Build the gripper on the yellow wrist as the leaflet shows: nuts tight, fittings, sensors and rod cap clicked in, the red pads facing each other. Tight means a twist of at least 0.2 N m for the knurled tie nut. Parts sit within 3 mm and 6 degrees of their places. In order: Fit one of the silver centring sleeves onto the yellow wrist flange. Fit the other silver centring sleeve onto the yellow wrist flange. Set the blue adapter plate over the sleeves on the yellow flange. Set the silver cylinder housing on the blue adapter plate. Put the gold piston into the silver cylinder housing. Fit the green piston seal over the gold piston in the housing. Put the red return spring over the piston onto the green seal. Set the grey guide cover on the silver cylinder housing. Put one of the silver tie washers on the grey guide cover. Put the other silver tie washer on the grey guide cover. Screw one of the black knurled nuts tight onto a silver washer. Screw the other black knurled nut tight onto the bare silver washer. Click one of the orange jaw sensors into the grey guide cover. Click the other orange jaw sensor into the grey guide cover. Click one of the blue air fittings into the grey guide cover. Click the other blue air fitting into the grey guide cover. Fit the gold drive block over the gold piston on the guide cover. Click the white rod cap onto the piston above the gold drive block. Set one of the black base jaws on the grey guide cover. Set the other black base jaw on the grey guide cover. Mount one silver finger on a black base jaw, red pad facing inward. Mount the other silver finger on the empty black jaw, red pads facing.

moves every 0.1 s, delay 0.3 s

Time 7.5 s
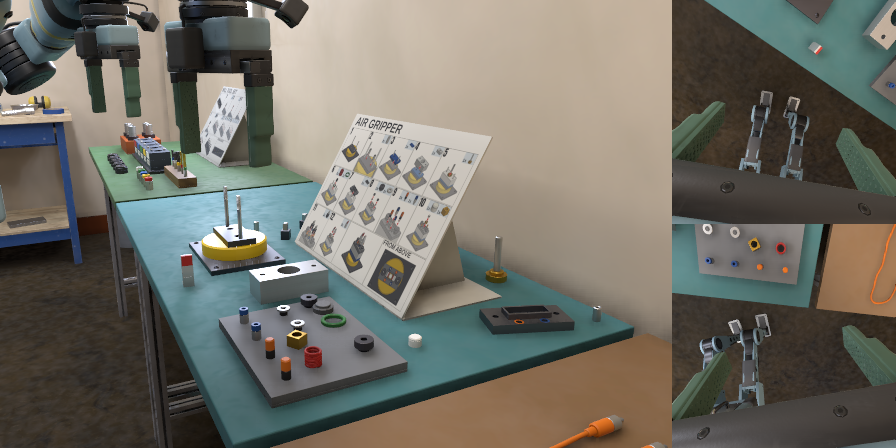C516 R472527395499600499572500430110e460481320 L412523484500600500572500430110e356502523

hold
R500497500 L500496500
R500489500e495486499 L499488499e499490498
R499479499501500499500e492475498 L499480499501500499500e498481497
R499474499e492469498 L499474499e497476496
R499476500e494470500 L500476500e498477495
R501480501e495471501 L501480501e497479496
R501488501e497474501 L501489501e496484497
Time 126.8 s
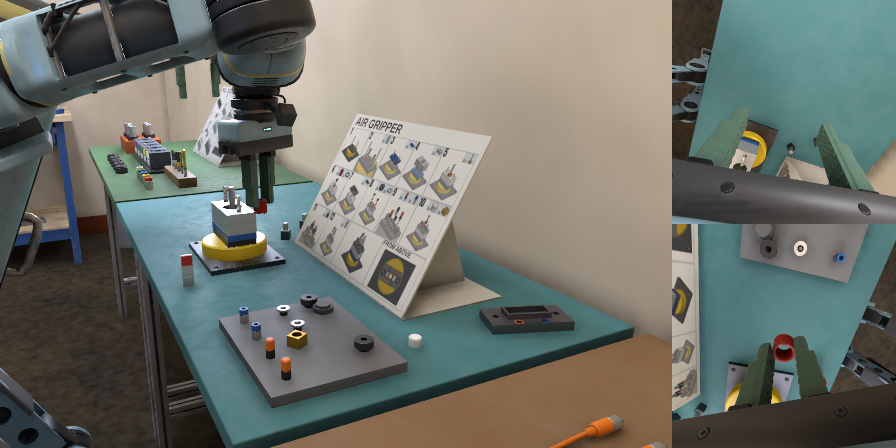C516 R468556472500600499439500421021e482487395 L421524587500600500581500559068e352498603

R481484547501497500500
R482483548e487489547
R482483548500498500500
R482484547
R482486547500498500500
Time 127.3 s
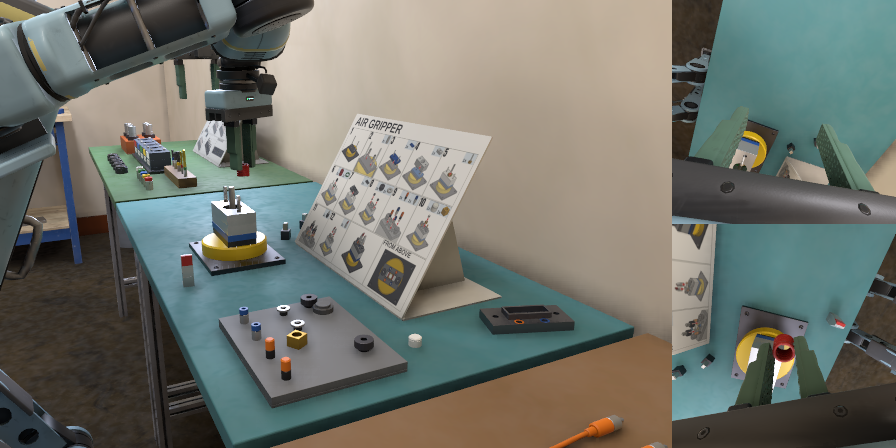C516 R457546501500600500442500418021e478480427 L421524587500600500581500559068e352499603

R485497541
R489517529
R495527515
R499524505e500509505
R500516500
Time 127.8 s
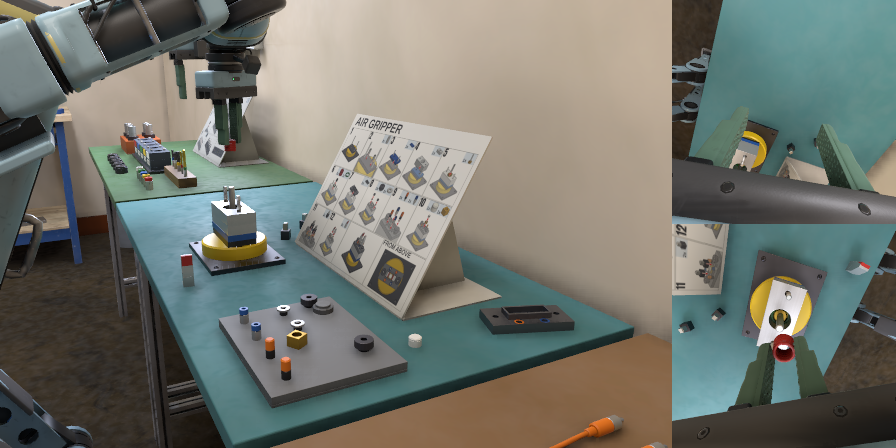C516 R448542522500600499444499417021e470480447 L421524588500600500581500559068e352498603

hold
R500501500
hold
hold
R500508500500499500500
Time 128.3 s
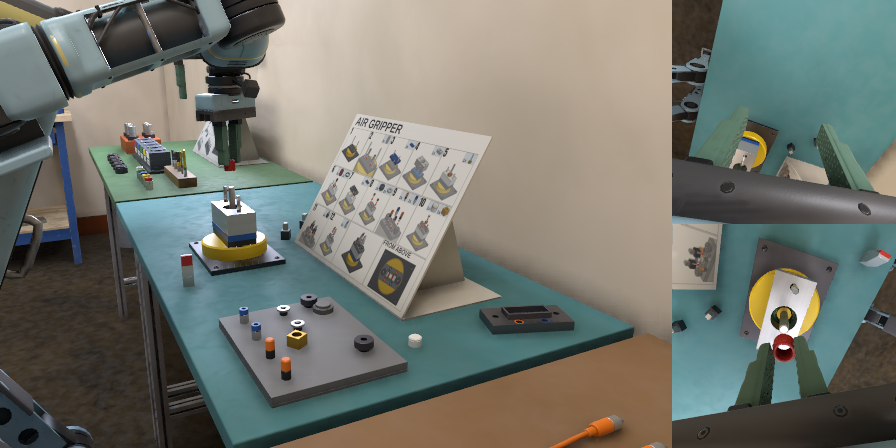C516 R447551525500600500444500417021e469485451 L421524587500600500581500559068e352499603

R500516499
R501518499
R501515500
R500511500
R500507500
R500503500
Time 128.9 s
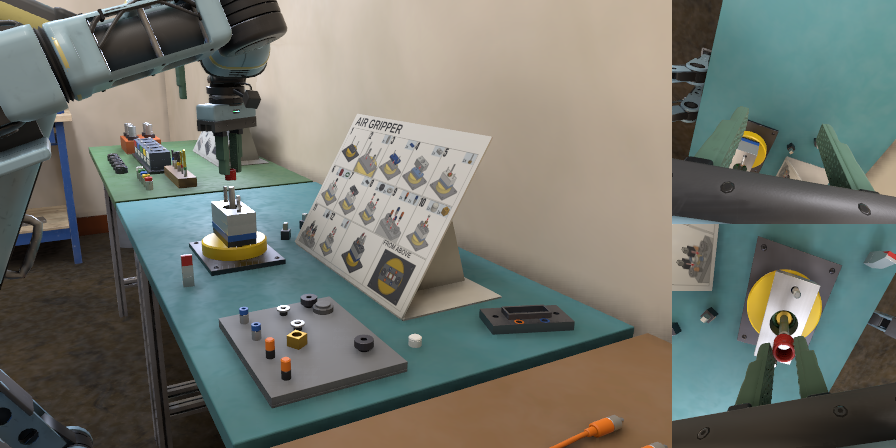C516 R448557524500600500445500416021e470488451 L421524587500600500581500559068e352499603

hold
hold
R500510500
R500520500
R500524500e500510504
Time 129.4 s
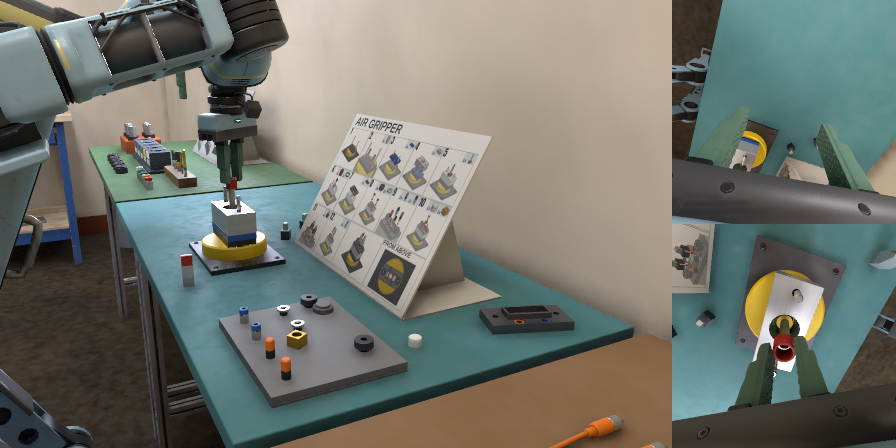C516 R448560524500600500445500416021e470490452 L421524587500600500581500559068e352499603

R501522500
R500517500
R500512499
hold
R500501500
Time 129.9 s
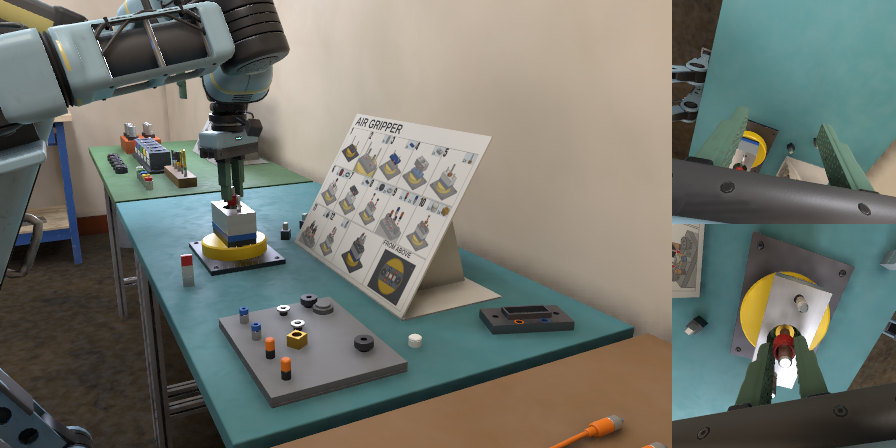C516 R448569524500600500445500416021e471494453 L421524587500600500581500559068e352498603

hold
hold
R500500500500500500514
R500500500500500500509
hold
hold
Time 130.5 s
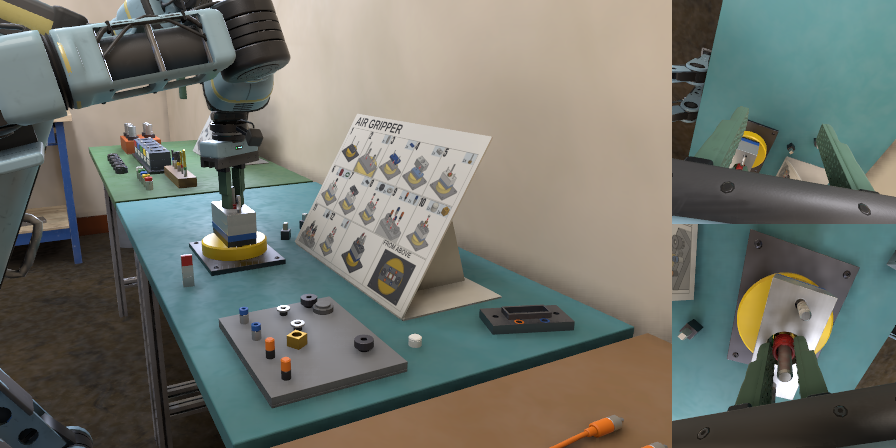C516 R448572524500600500445500416022e471496453 L421524587500600500581500559068e352498603

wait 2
R500499500
R500493500
R500486500
R500478500
R500471500
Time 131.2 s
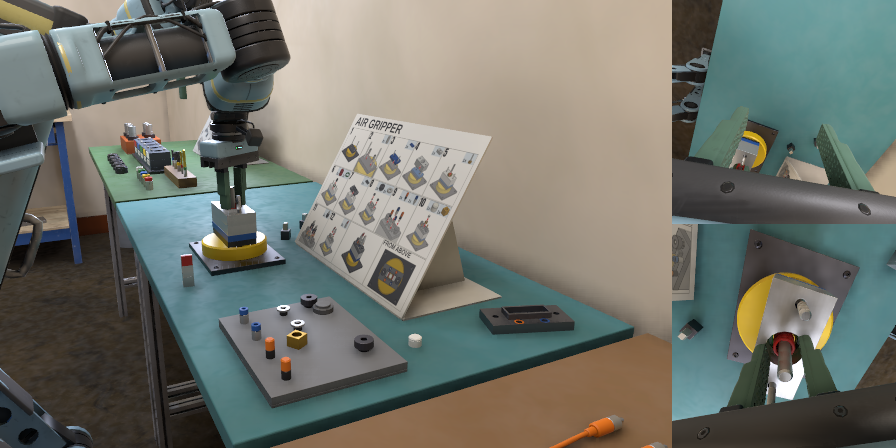C516 R448572524500600500445500416030e471496453 L421524587500600500581500559068e352498603

R500469500
R500472500e497482496
R500478500
R499484500
R499492500
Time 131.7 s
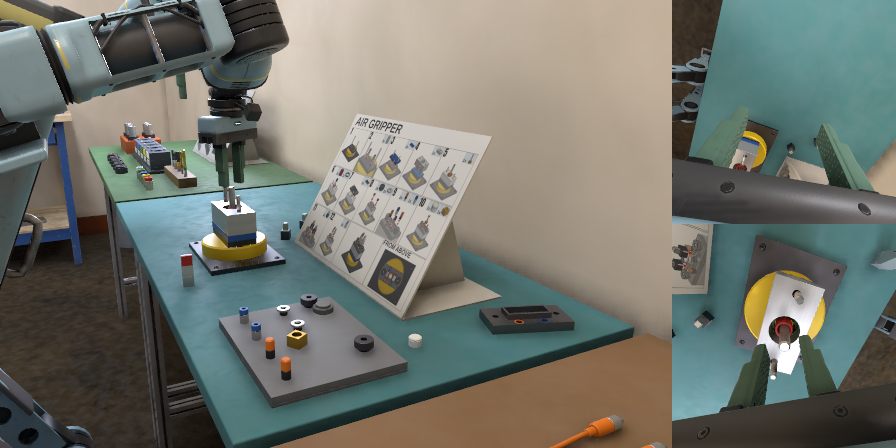C516 R448560524500600500445500416030e470490452 L421524587500600500581500559068e352498603

R500497500
hold
hold
B504500505
B513499520
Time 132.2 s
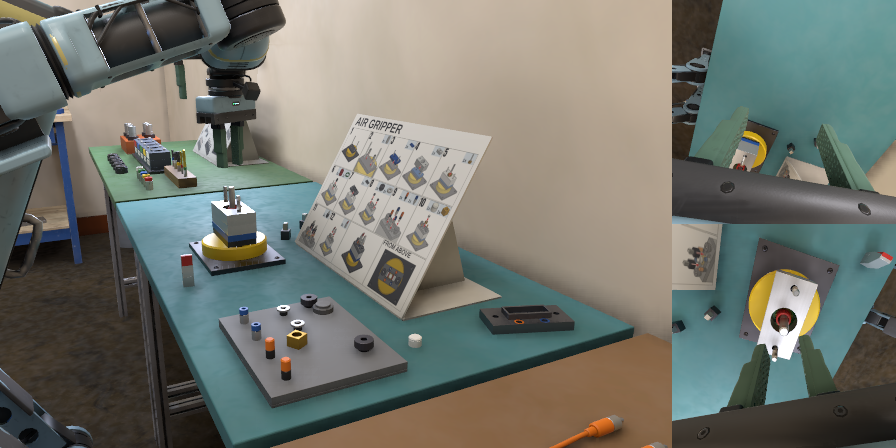C516 R448552524500600500445500416030e469485451 L421524587500600500581500559068e352498603

B525498537
B534498548
B536499550
B528499541
B515499522
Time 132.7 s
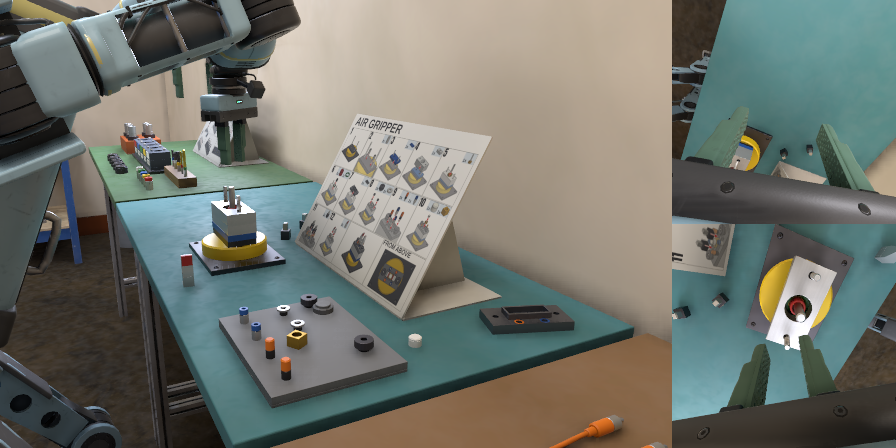C516 R448552533500600500452500412030e475485459 L417523594500600500576500565068e348498604

hold
hold
hold
hold
hold
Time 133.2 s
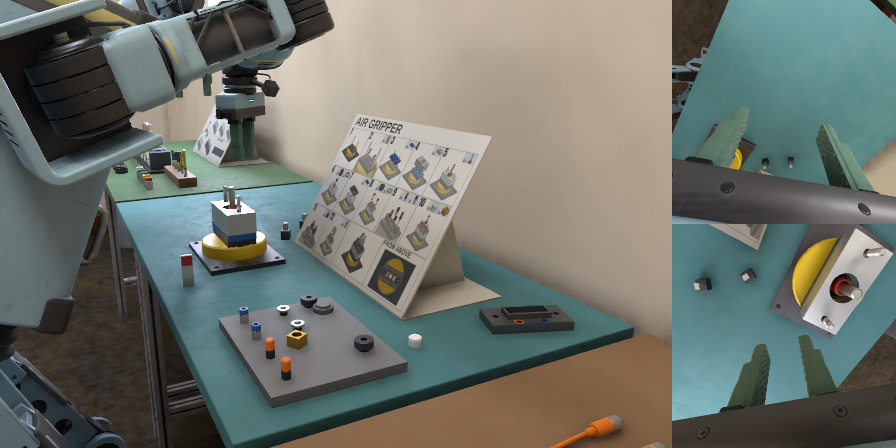C516 R450552546500600499461499408030e485485478 L413524603500600500569500572068e342498606

hold
hold
R509497492500499500540
R519495484500498500540
R529492476500498500537
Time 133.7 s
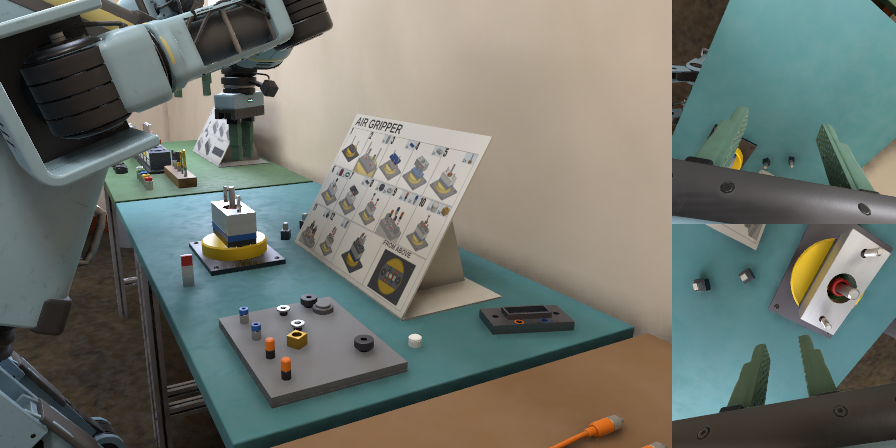C516 R450552546500600500461500408030e484485477 L413524603500600500569500572068e342498606

R536490470500497500500
R540488467500496500500e523493459
R540488466500496500500e520493458
R540488466499495500500e518497459
R540489466499495500500e515498459
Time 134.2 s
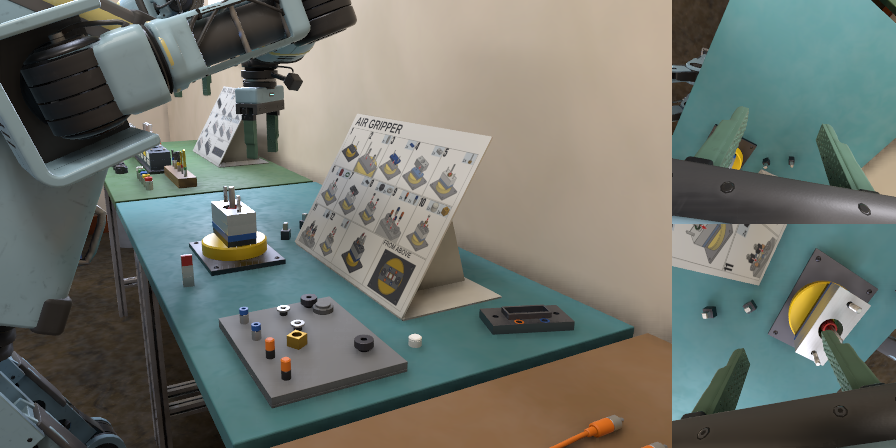C516 R466548532500600500466500406072e496483461 L413524603500600500569500572068e342498606

R541489466500495500500
R540490466500495500500
R540487467500495499500
R540489466499494499500
R540489466499494500500e503501465
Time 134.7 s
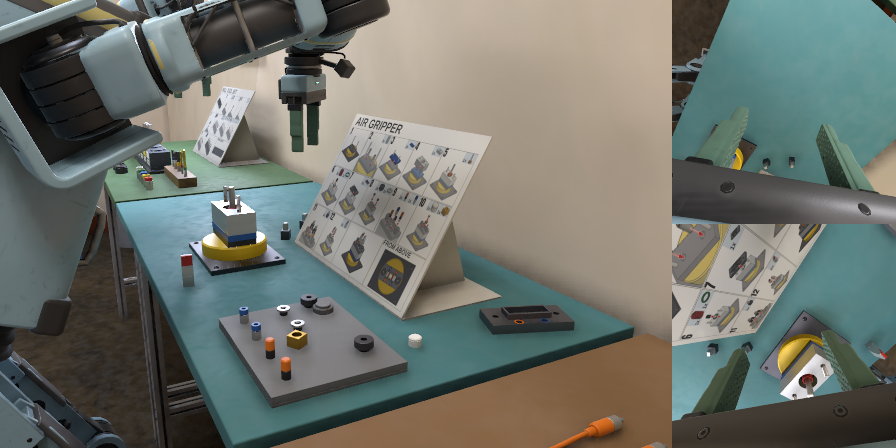C516 R487542516499600500474500404072e503482442 L413524603500600500569500572068e342499606

R540489467499495500500e501500467
R540488466500495500500e500501470
R540489466500494500500
R540489466500494500500
R540488466500494499500
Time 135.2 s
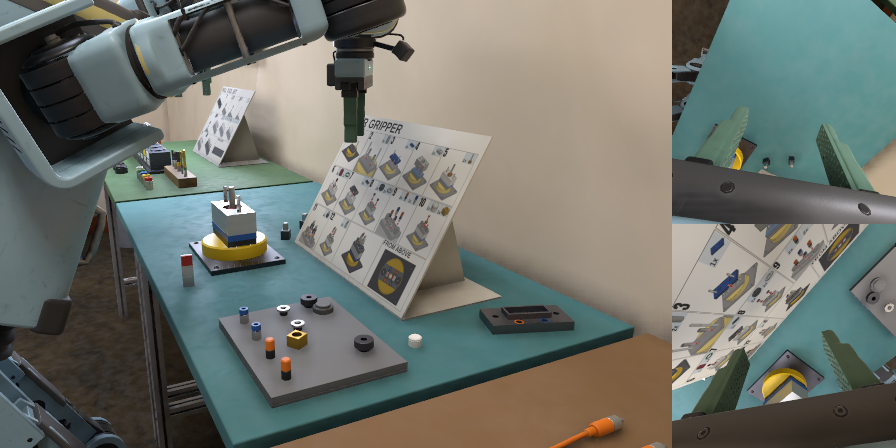C516 R511535496500600500485500401072e506484418 L413524603500600500569500572068e342498606

R540488466499494499500
R541489466499495500500e497500485
R540489466500495500500
R540489466500495499500
R540489466499495499500
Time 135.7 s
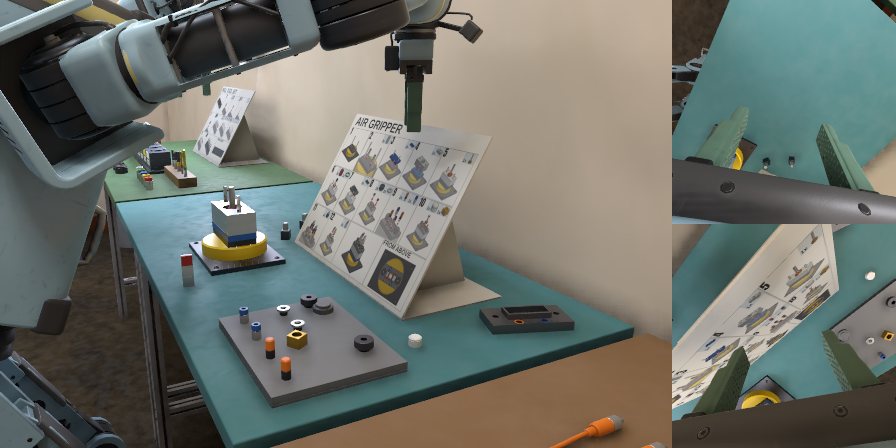C516 R531529479500600500496500400072e505486408 L413524603500600500569500572068e342498606

R540489466499495500500
R540489467500495499500e500496503
R539492468500496499500e500494507
R536502470499496499500
R530517475499496499500
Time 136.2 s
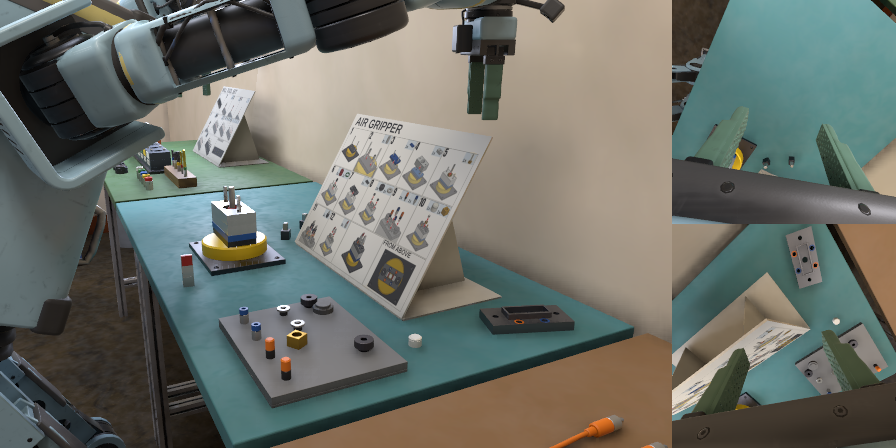C516 R554523460499600500505500400072e505487404 L413524603500600500569500572068e342498606

R518535486
R507549495
R502554499
R500553501
R500553501e501517494
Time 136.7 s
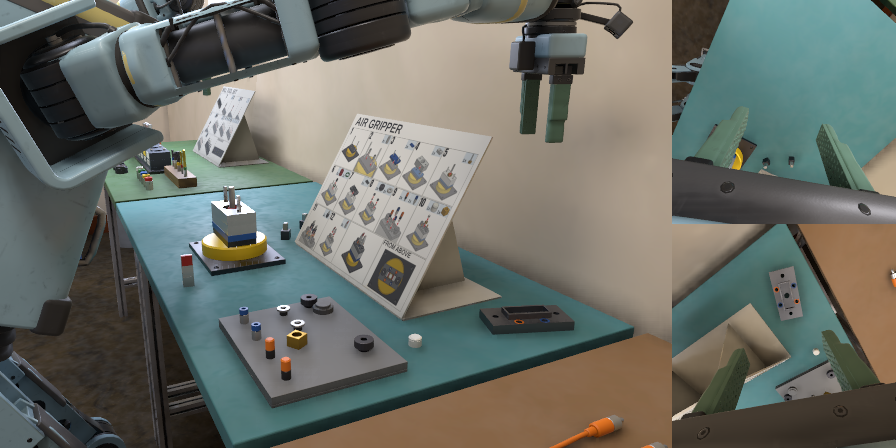C516 R569532448500600500511500401072e506489406 L413524603500600500569500572068e342499606

R501553500
R500553500
R500553500
R501548500
R500543500
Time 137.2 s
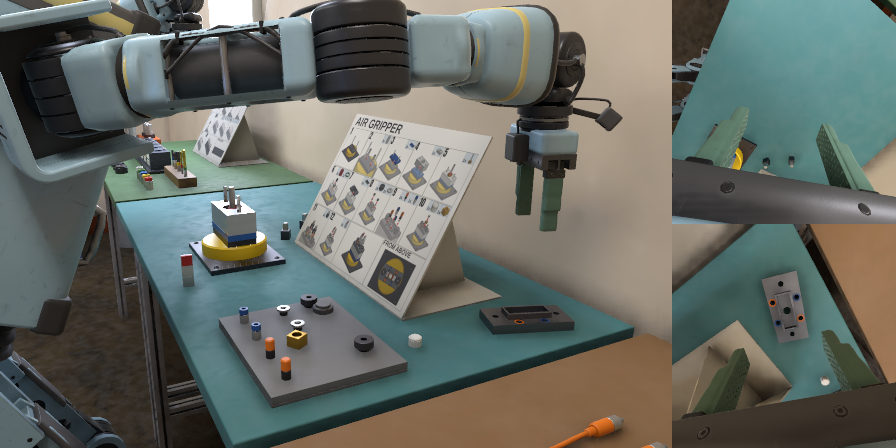C516 R569562448500600500511500401072e507501402 L413524603500600500569500572068e342498606

R500533499e501511504
R500522499
R500510501
hold
R500500500
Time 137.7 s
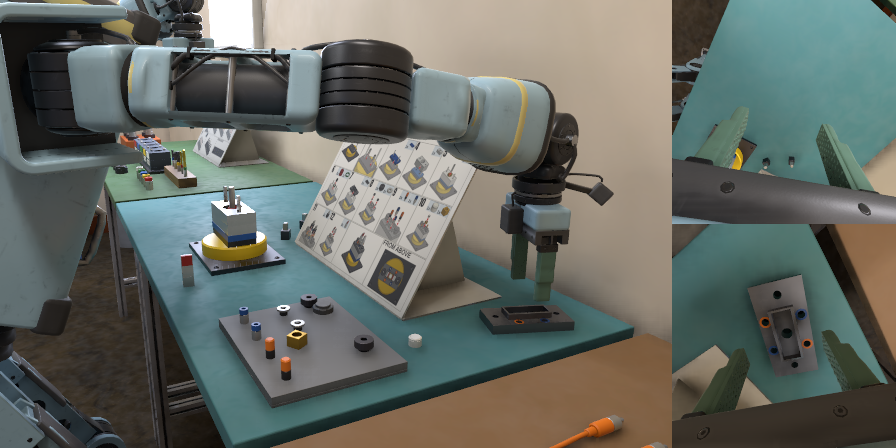C516 R569585448500600500511500401072e508511404 L413524603500600500569500572068e342498606

hold
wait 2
R499507499
R499515497
R499518497
R499518499
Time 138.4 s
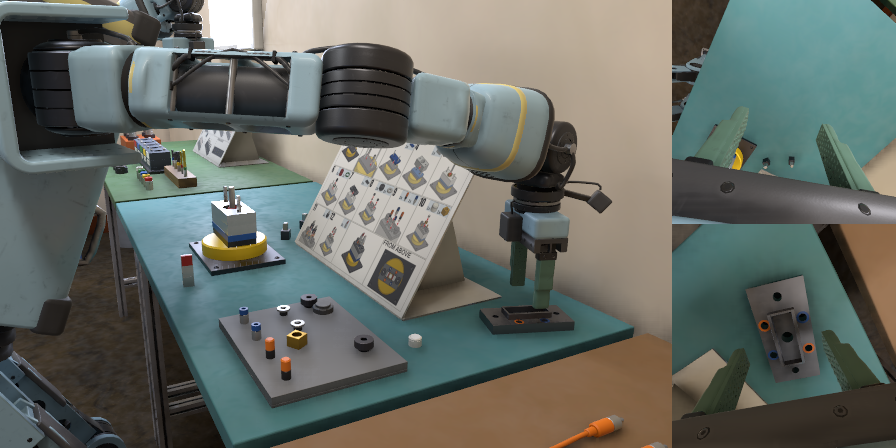C516 R569588448500600500511500401072e508513404 L413524603500600500569500572068e342498606

R500514500
R500510500
R500505500
hold
hold
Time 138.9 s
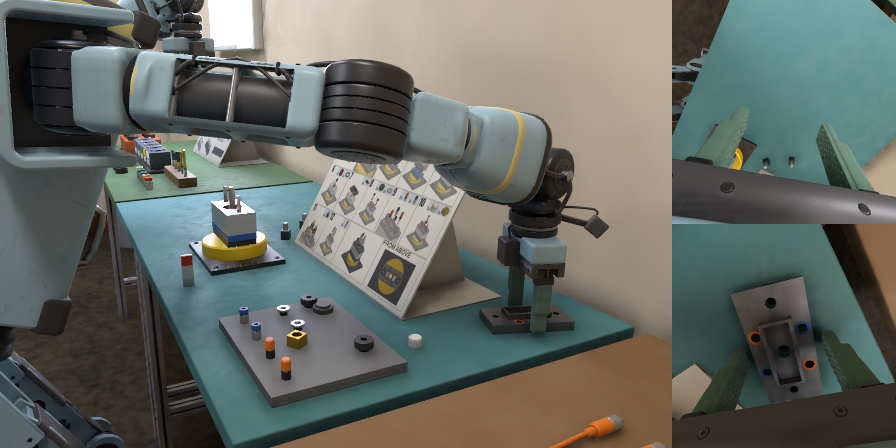C516 R568596447500600500511500401072e508517405 L413524603500600500569500572068e342498606

hold
R500500500499500500460
R500500500499500500460
R500500500500500500460
R500500500500500500490
R500500500500500500490
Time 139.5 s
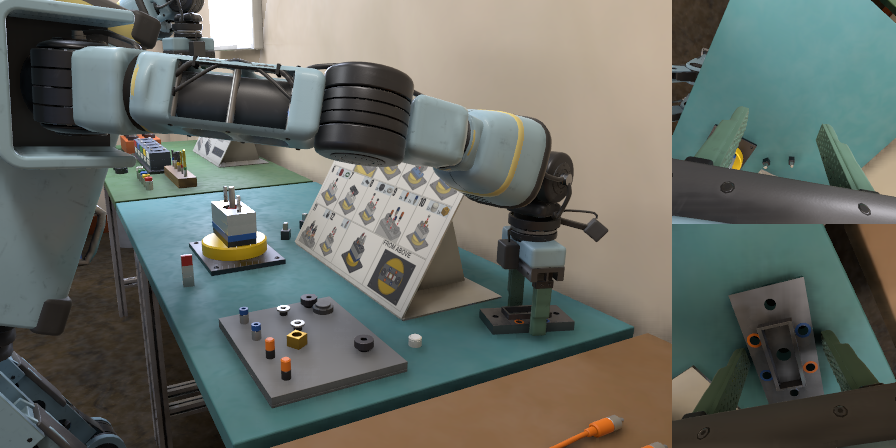C516 R568597447500600500511500401064e508517406 L413524603500600500569500572068e342498606

R500500500500500500490
R500495500
R500486500
R500472500
R500459500e499480492
R500451500e498477492
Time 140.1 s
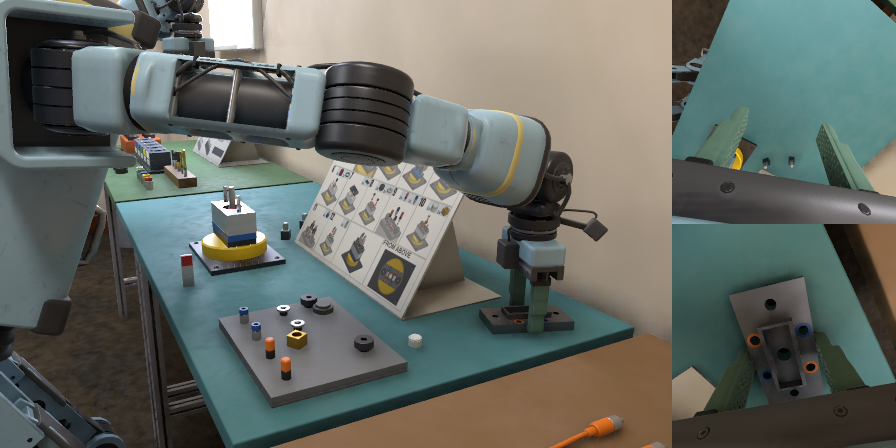C516 R568596447500600499511499401058e508517405 L413524603500600500569500572068e342498606

R499447501e498479493
R499446501e498480495
R500445500e498479498
R500444500501500500500e498479499
R499445501e498478502
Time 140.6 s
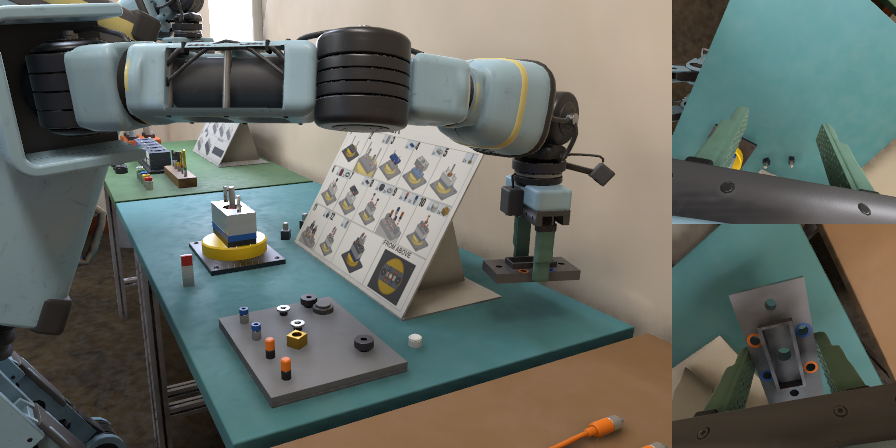C516 R568574447500600499511499401058e507507401 L413524603500600500569500572068e342498606

R500446501e498479506
R500445501e499479511
R498447501500498501500e497477511
R496447502500496500500e498477512
R485457507500493500500
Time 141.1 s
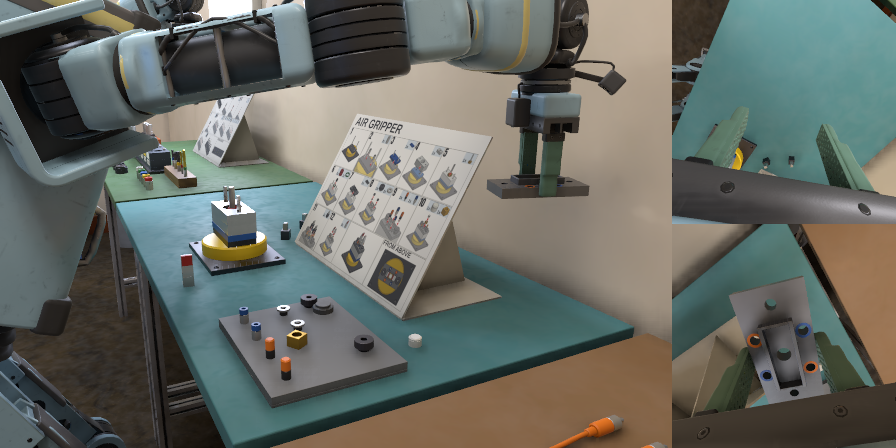C516 R569544447500600500511500401058e506495401 L413524603500600500569500572068e342498606

R469476517500488500500
R458495522499485500500
R453505524500483500500
R453509524501482500500e496503484
R455510524500482501500e497501491
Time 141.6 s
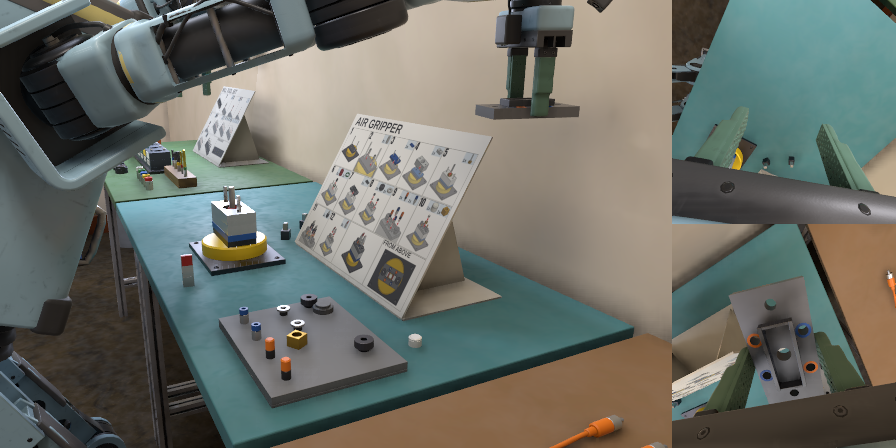C516 R561521451500600500522500403058e504486403 L413524603500600500569500572068e342498606

R456510524500481501500e499502496
R457510524500481501500e500502499
R459509523500482501500e501500503
R461509524500481501500e502501505
R463509524501481500500e503499510
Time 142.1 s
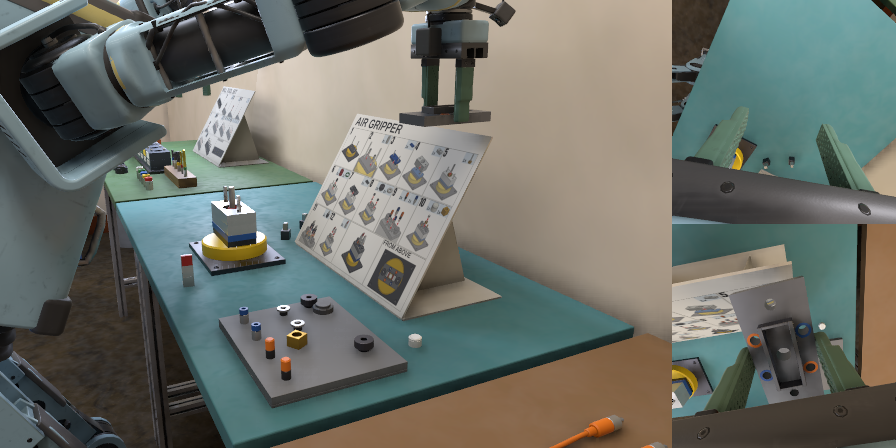C516 R536525463501600499554499416058e503488396 L413524603500600500569500572068e342499606

R464509524500481500500
R465508525500481501500
R465508526500482501500
R466508526500482500500
R467508527500481500500e503494525
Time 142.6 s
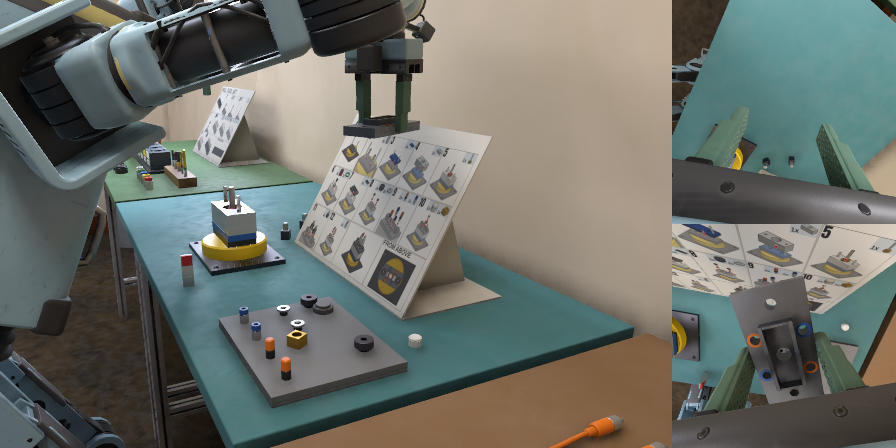C516 R513531477500600499582499443058e505487402 L413524603500600500569500572068e342498606

R468508528501481500500
R468507529501482500500
R468508530500482500500
R468508531500482500500
R468508533500481500500e498498539
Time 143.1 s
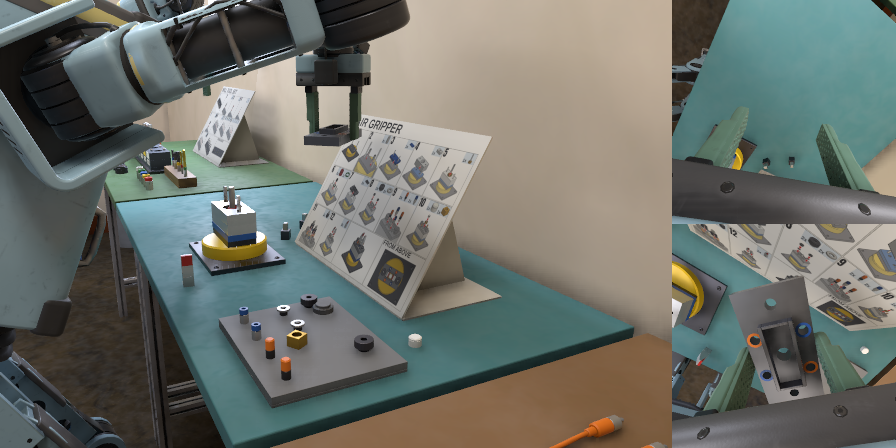C516 R496535490500600500596500472058e506486414 L413524603500600500569500572068e342499606

R468508535500481500500e495497542
R467509537500482500500e493501546
R465510538500482500500e491504546
R465511538501482500500e487505546
R465515538501483501500e484506546
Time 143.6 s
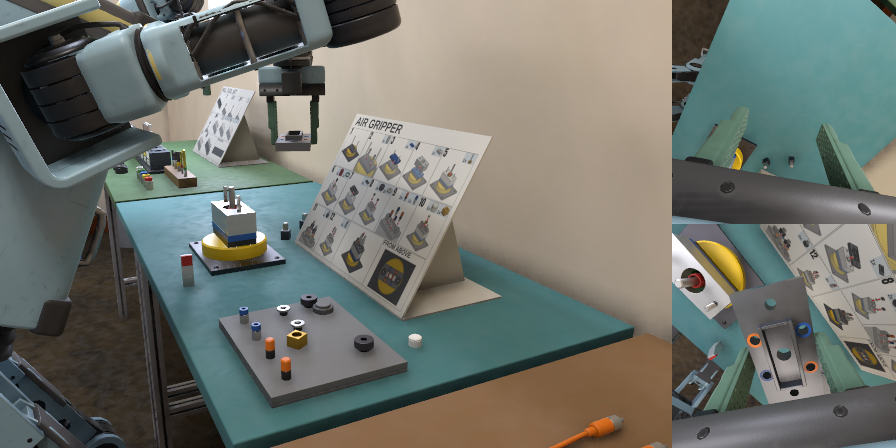C516 R479540508500600499600500507058e505485435 L413524603500600500569500572068e342499606

R471520532500486500500
R481531520500488500500
R491534509501492500500
R498526503501497500500
R501515500
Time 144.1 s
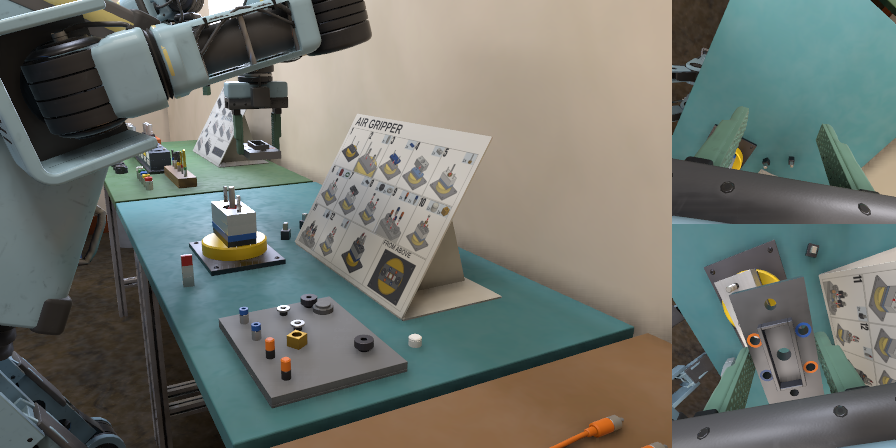C516 R459550528500600499591500541058e497491463 L413524603500600500569500572068e342498606

hold
hold
R500499500
hold
R494500496
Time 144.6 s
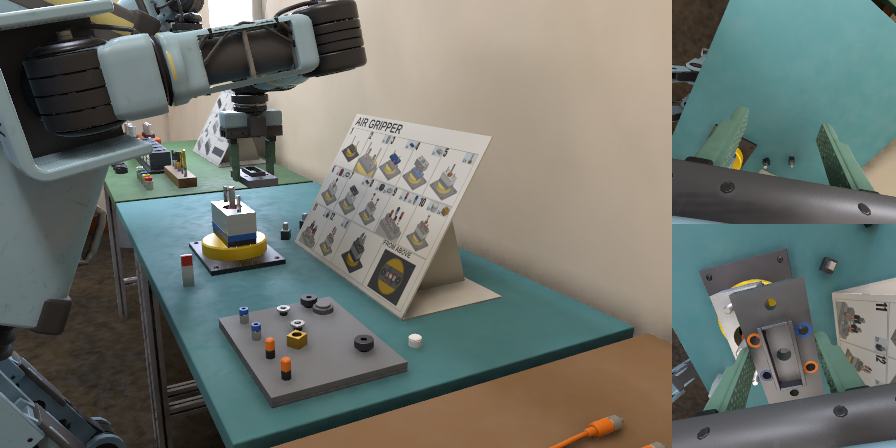C516 R458560530500600500589500545058e498496464 L413524603500600500569500572068e342498606

R484501491
R478501488
R477502487e497497504
R483504490e498496502
R492506496
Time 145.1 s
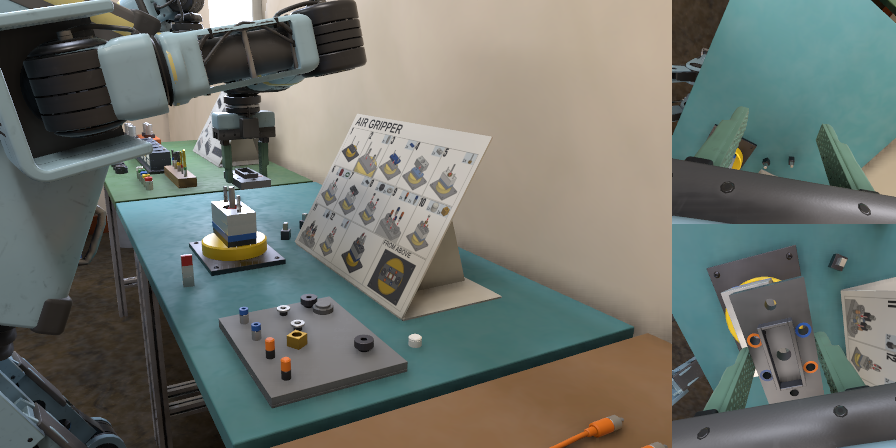C516 R453560527500600500589500545058e498496464 L413524603500600500569500572068e342498606

R499507499
R500508499
R500505500500501500500
hold
hold
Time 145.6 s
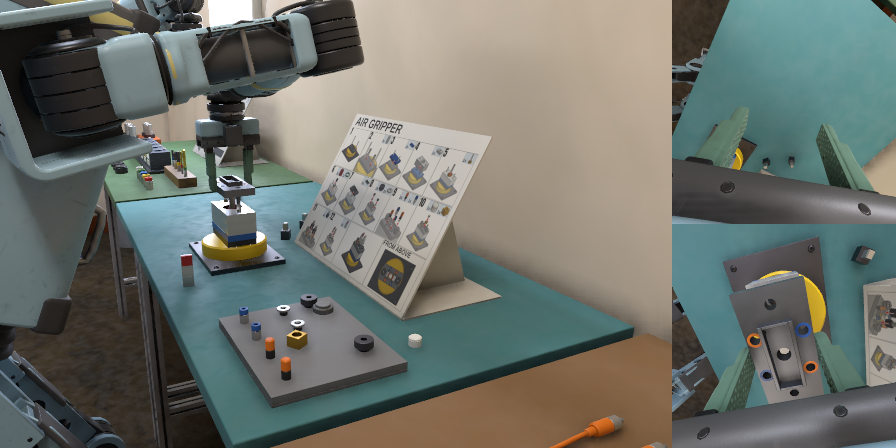C516 R448564524500600500589500545058e497496465 L413524603500600500569500572068e342498606

hold
R500506500
R500512500
R500514500
R500511500
R500508500
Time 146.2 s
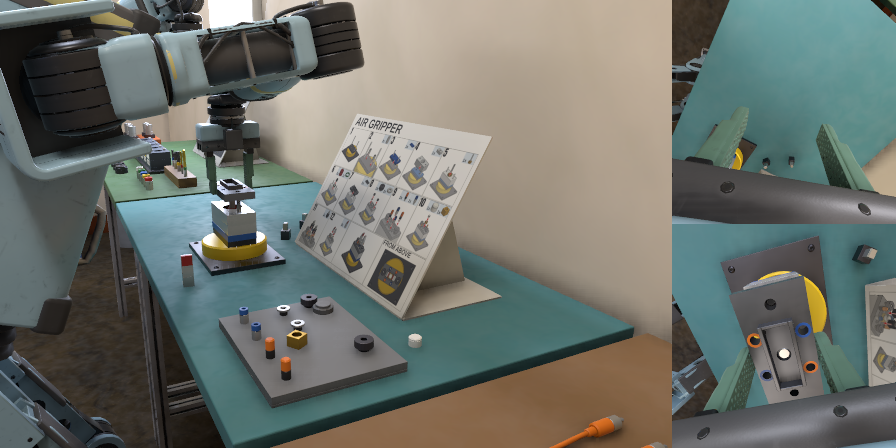C516 R448566524500600500590500544058e497497466 L413524603500600500569500572068e342498606

R500505499
R500503499
R500501500
hold
hold
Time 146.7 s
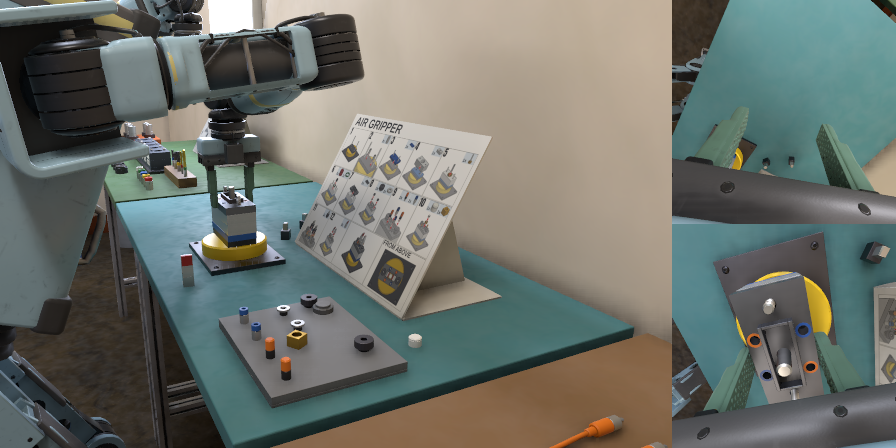C516 R447571524500600500590500544058e497501466 L413524603500600500569500572068e342498606

R500502500500500500514
R500502500500500500512
hold
hold
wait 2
R500496500
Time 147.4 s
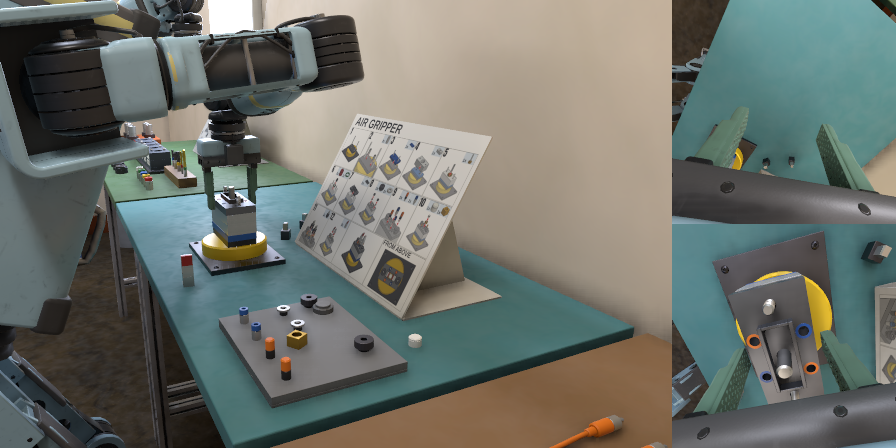C516 R447572524500600500590500544070e497501466 L413524603500600500569500572068e342498606

R500489500
R500481500
R500474499
R500470500e499480496
R500470500
R500474500
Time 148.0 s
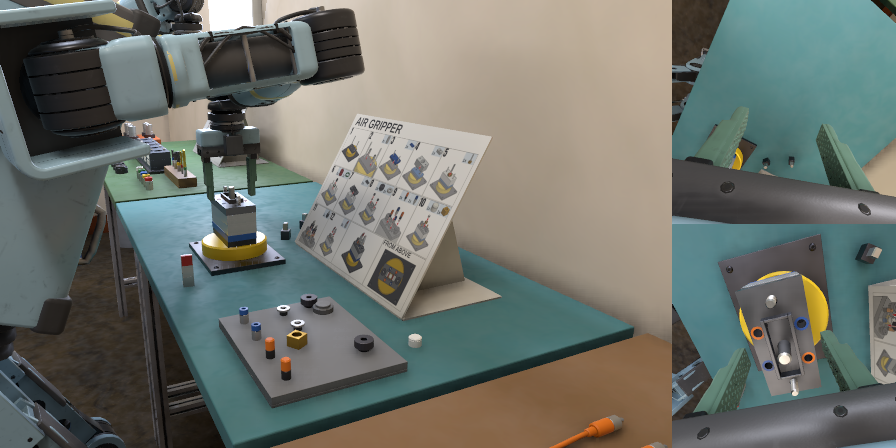C516 R448564524500600500590500544070e497497465 L413524603500600500569500572068e342498606

R500480500
R500488500
hold
hold
hold
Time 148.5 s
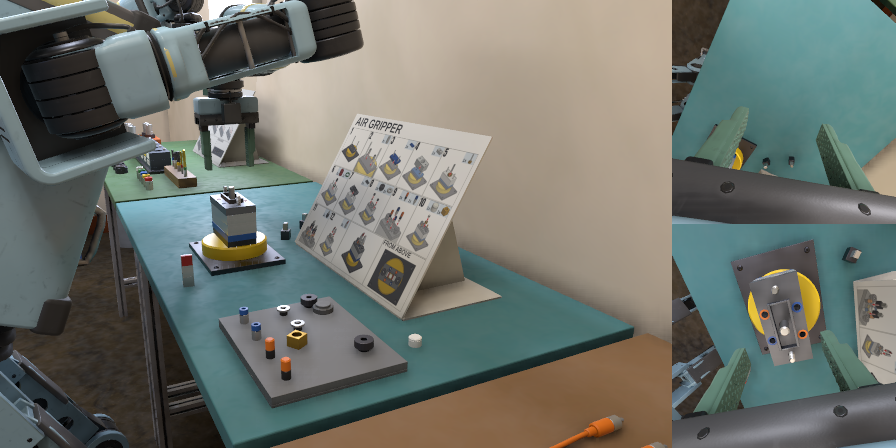C516 R448552524500600500590500544070e496490464 L413524603500600500569500572068e342498606

hold
B499500499
B497504495
B494510487
B490516477
B486523468
B483528461
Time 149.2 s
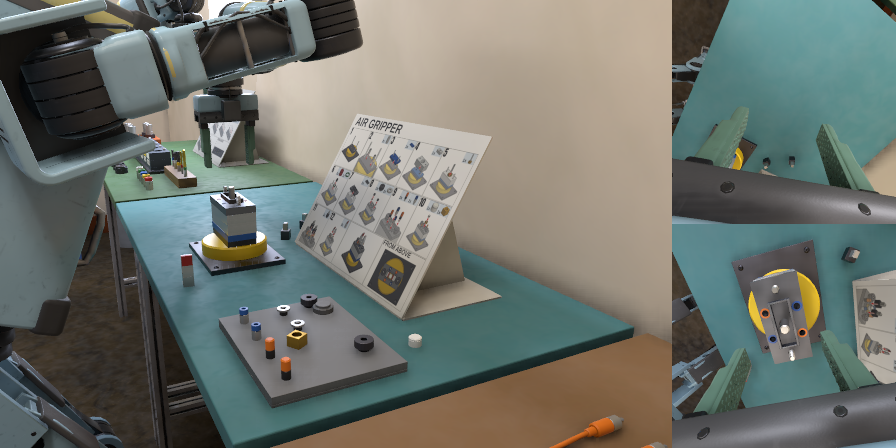C516 R447552523500600500590500544070e495490463 L413524603500600500570500572068e342498607

B481532456
B479534453
B479534452
B480534452
B482531456
